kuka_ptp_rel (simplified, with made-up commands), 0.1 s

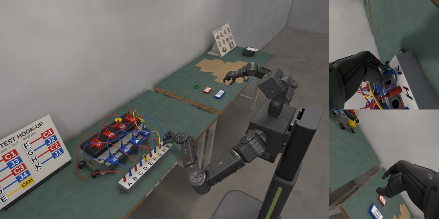R joints 141 95 -115 129 76 -66 18, 448 -359 275, 30 -12 -94, 92 29 26, 15, tips 12 20 104, 13 59 105, 5 37 62, -8 34 55, -18 32 50. L joints 41 54 -56 114 16 -48 -11, 586 217 67, 71 40 -58, -50 87 0, 2, tips 12 -29 105, 13 -49 106, 6 -37 53, -8 -34 48, -18 -34 43. Torso joints 653. Base. Camera -88 1165 1137, 47 -66 -58, -81 -58 1

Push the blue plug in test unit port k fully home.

R: PTP_REL {A1 -0.02, A2 -0.05, A3 -0.02, A4 -0.03, A5 -0.01, A6 0.03, A7 0.02}
R: GRIP(15.4)
L: PTP_REL {A1 -0.08, A2 0.05, A3 0.04, A4 -0.19, A5 0.17, A6 0.33, A7 0.05}
L: GRIP(0.0)
